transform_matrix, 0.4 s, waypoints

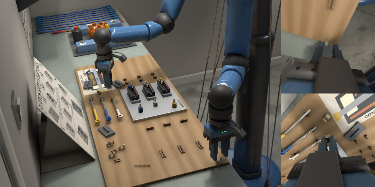R 563 -65 73, 0 1 -100, -43 -90 -1, 11. L 307 535 53, 0 0 -100, -99 -13 0, 31. Base. Camera 754 1454 890, -19 -84 -50, -96 26 -8
right matrix: 0.904 -0.428 0.002 0.563 -0.428 -0.904 0.009 -0.065 -0.002 -0.009 -1.000 0.073; gripper: 0.011
left matrix: 0.126 -0.992 0.003 0.307 -0.992 -0.126 -0.004 0.535 0.005 -0.002 -1.000 0.053; gripper: 0.031
base: 0.000 0.000 0.000

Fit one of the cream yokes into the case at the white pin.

right matrix: 0.957 -0.289 -0.003 0.510 -0.289 -0.957 0.004 -0.024 -0.004 -0.003 -1.000 0.101; gripper: 0.009
left matrix: 0.126 -0.992 0.003 0.306 -0.992 -0.126 -0.004 0.535 0.005 -0.002 -1.000 0.053
